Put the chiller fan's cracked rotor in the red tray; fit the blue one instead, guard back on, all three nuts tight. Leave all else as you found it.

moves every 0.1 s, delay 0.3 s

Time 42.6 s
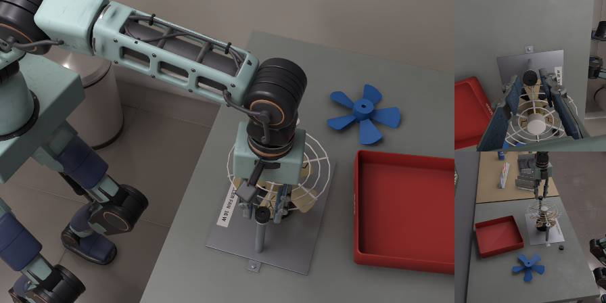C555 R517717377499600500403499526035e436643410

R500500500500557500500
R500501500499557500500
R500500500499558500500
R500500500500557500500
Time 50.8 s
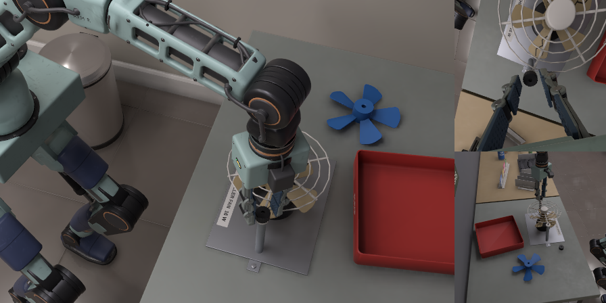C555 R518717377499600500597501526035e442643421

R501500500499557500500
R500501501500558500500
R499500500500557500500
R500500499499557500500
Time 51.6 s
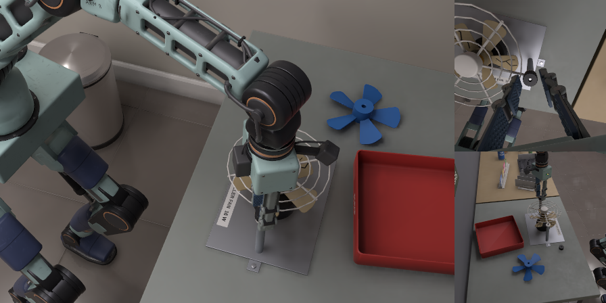C555 R518718377499600500508500400035e447644428

R500500500500501500500
hold
hold
R500500500500496500500
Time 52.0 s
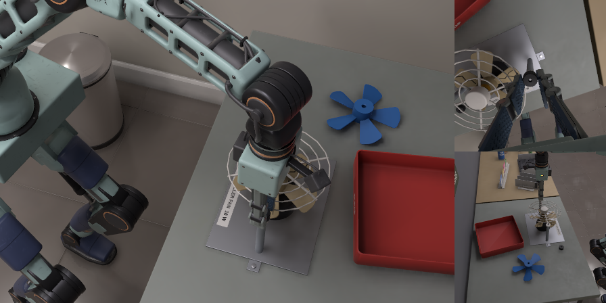C555 R518718377499600501458500409025e449645430

R500500500500476500500
R500500500500454500500
R500500500500444500500
R500500500501442500500
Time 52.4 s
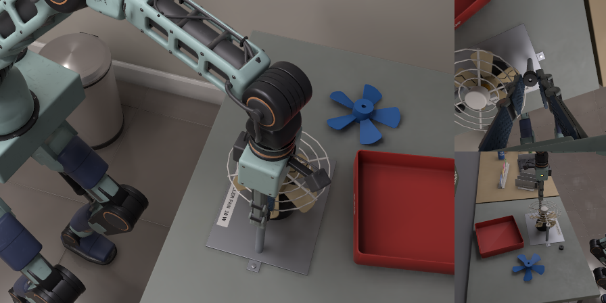C555 R518718377499600500460500408024e449645430

R500500500501442500500
R500500500501442500500
R500500500501442500500
R500500500501442501500
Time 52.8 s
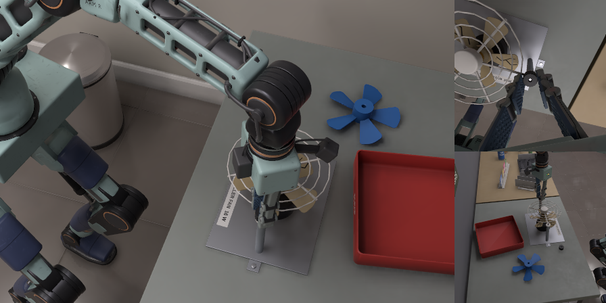C555 R518718377499600500525500403024e446644427

R500500500501442501500
R500500500501443501500
R500500500501442501500
R500500500501442501500
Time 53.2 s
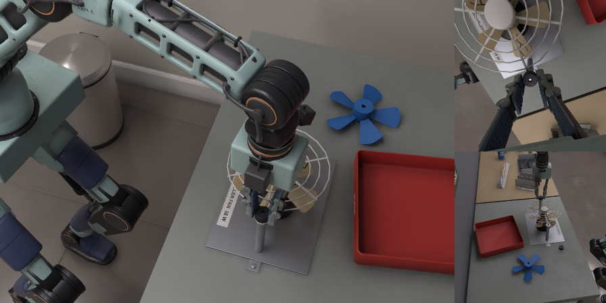C555 R518718377499600500590500457024e443642424

R500500500500442501500
R500500500500442501500
R500500500500443501500
R500500500500443501500
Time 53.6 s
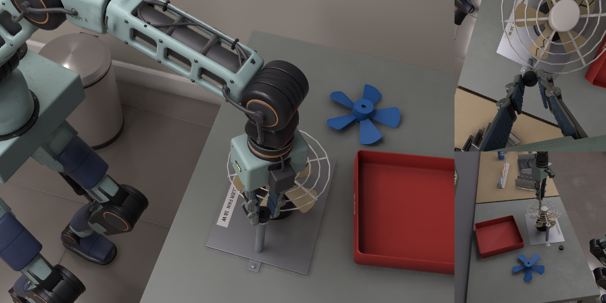C555 R518718377500600500586500551024e441642420

R500500500500442501500
R500500500500443500500
R500500500500442500500e493501489
R500500500500443500500
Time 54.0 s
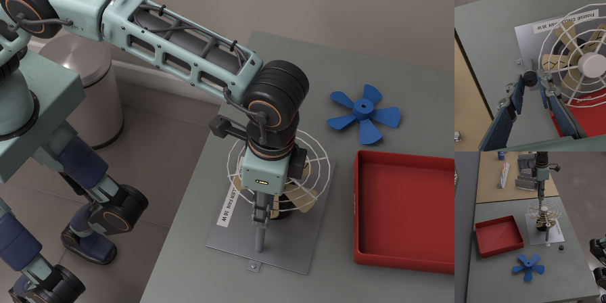C555 R518718377499600500515500599024e440643416

R500500500501444500500
R500500500500443501500
R500500500500443501500
R500500500501442501500
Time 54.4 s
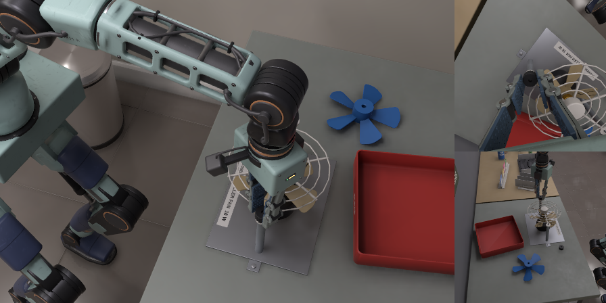C555 R518718377499600500434499575024e437643412

R500500500501442501500
R500500500501443501500
R500500500500442501500
R500500500500447501511
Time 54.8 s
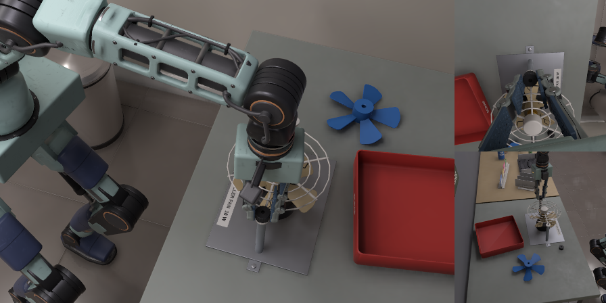C555 R517718377499600500400499498024e435644408

R500500500500468501500
R500499500500488500500
R500499500500498500500
hold
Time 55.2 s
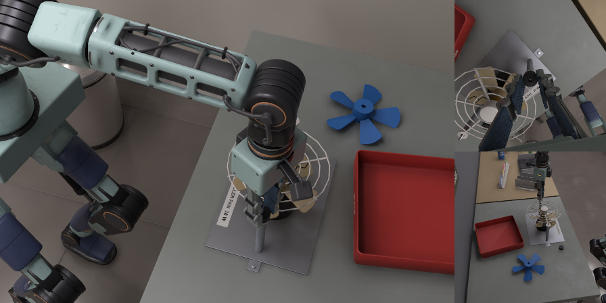C555 R517718377499600500435500424025e434646404

hold
hold
hold
R500500501500524500500
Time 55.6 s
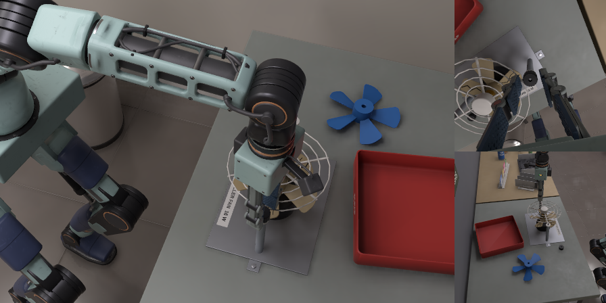C555 R517717377499600500444500417035e434646404

R500500501500549500500
R500500501499558500500
R500500499499557500500
R500499500500557499500
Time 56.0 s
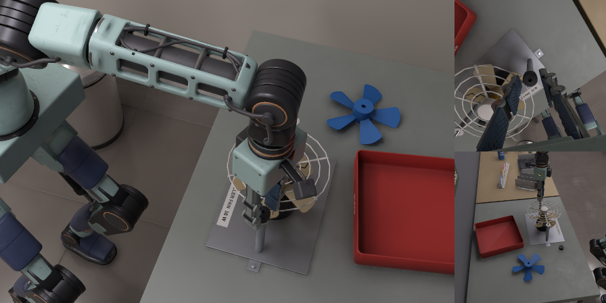C555 R517718377499600501425500434035e434646405

R500499500500557499500
R499500500500557500500
R500500500500558500500
R500500500499557500500
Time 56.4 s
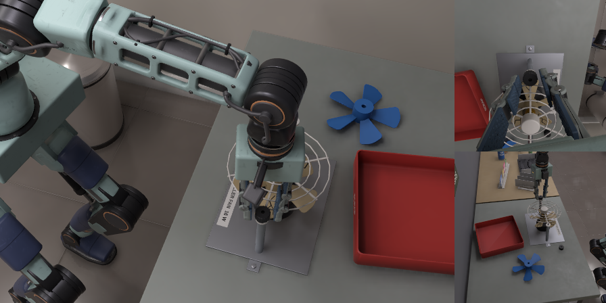C555 R517717377499600500401499515035e436644409

R500500500499557500500
R500500500500557500500
R500500500500558500500
R500500500500558500500
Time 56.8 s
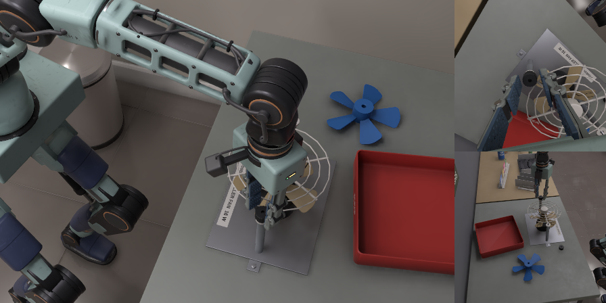C555 R517717377499600500448499585035e437643413

R500500500499557500500
R500500500499558500500
R501500501500557499500
R500500500500556499500
